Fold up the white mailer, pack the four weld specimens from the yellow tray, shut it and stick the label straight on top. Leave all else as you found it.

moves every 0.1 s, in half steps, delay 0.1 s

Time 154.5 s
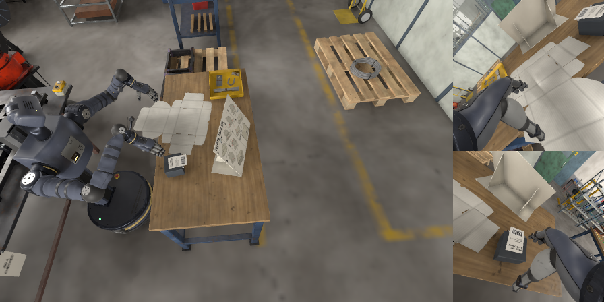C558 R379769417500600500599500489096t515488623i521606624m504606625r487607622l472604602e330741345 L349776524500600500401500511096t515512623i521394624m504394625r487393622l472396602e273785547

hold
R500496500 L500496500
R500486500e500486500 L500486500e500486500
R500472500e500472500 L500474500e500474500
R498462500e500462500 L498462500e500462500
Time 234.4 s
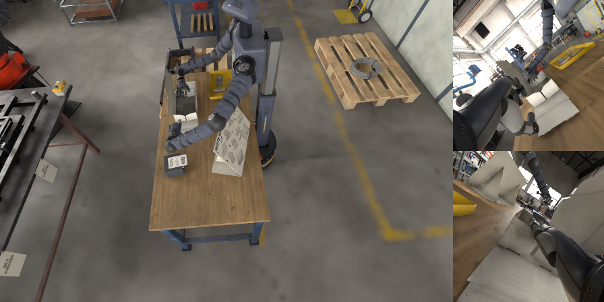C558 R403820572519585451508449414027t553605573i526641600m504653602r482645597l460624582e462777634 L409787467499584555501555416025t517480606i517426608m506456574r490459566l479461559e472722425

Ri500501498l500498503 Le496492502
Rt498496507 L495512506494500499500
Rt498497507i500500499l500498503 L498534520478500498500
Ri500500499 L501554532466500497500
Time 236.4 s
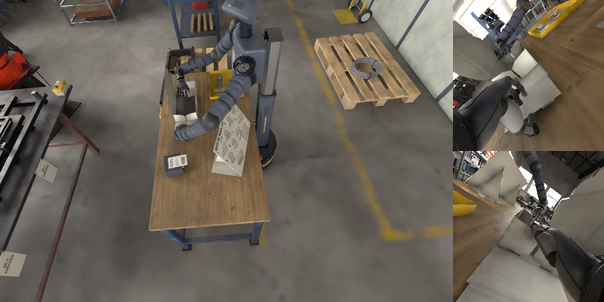C558 R403820572518585451508449415027t552605574i527641601m504653602r482645597l460622585e462777634 L411818482499598521502521402027t517483607i517426608m506456574r490459566l479461559e465726431

Rt498497505 L495474512512502499500t499497499
L495476512512500499500
Rt498497505 L495476512512500499500
L493474513512500499500t500497499
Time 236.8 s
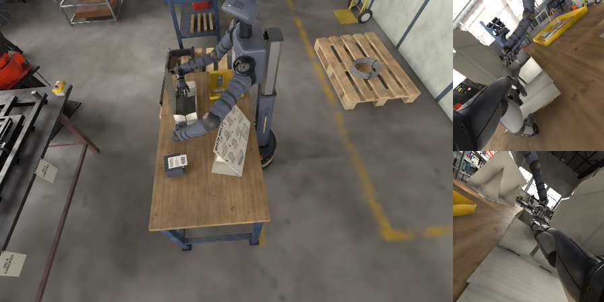C558 R403820572518585451508449415027t551605574i527641601m504653602r482645597l460622585e462777634 L411812483499596529502530404027t516482607i517426608m506456574r490459566l479461559e466724430

Rl500499501 L494468516514500499500t500497499
L494460518516500500500t500497499
L492454519520502500500
Rl500499502 L492454523520502500500
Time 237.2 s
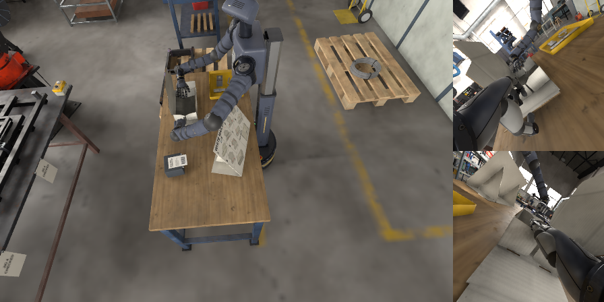C558 R403820572518585451508449415027t551605574i527641600m504653602r482645597l460623585e462777634 L411805486499592539502539408025t516481606i517426608m506456574r490459566l479461559e467724429

Rl500498502 L491456525520500500500t501498499
Rl500498502 L491454531520500498500
L489454545520500498500
Rl500499502 L488456561518500500500
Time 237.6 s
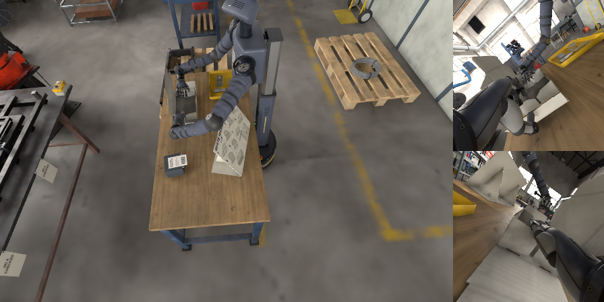C558 R403820572518585451508449415027t552605574i527641600m504653602r482645597l460622585e462777634 L410792494499584554501554416024t517479605i517426608m506456574r490459566l479461559e469724428

Rl500498503 L487466573512500499500t500499500
Rt498497505l500499502 L486476583t500500501e474494516
L485484589502500500500e468494521
L485492587
